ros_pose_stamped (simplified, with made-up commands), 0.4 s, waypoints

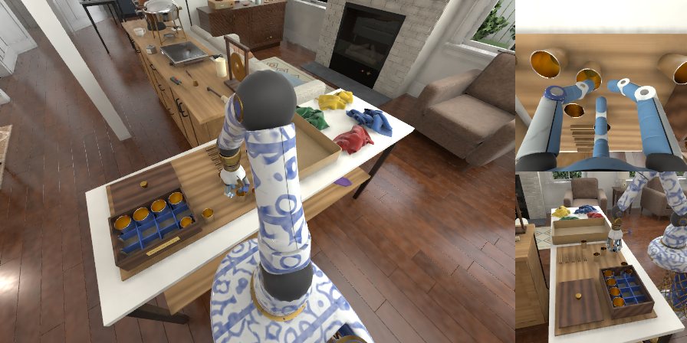R 436 -69 83, 0 0 -100, 52 85 0, 24, tips 0 -20 147, 17 10 146, -17 10 146. Base. Camera 4 109 756, 53 -35 -77, -55 -83 0
pose: {position: {x: 0.4359, y: -0.0691, z: 0.0833}, orientation: {x: 0.272, y: 0.962, z: 0.001, w: 0.000}}
gripper: {position: 0.0236}
thumb: {thumb_x: 0.0000, thumb_y: -0.0200, thumb_z: 0.1471}
index: {index_x: 0.0169, index_y: 0.0101, index_z: 0.1463}
middle: {middle_x: -0.0169, middle_y: 0.0101, middle_z: 0.1462}
base: {forward: 0.0000, left: 0.0000, turn_left: 0.000}

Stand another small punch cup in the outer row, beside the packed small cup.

pose: {position: {x: 0.4368, y: -0.0694, z: 0.0772}, orientation: {x: 0.272, y: 0.962, z: 0.000, w: 0.001}}
gripper: {position: 0.0144}
thumb: {thumb_x: 0.0000, thumb_y: -0.0140, thumb_z: 0.1461}
index: {index_x: 0.0129, index_y: 0.0081, index_z: 0.1463}
middle: {middle_x: -0.0139, middle_y: 0.0081, middle_z: 0.1462}
base: {forward: 0.0000, left: 0.0001, turn_left: 0.000}
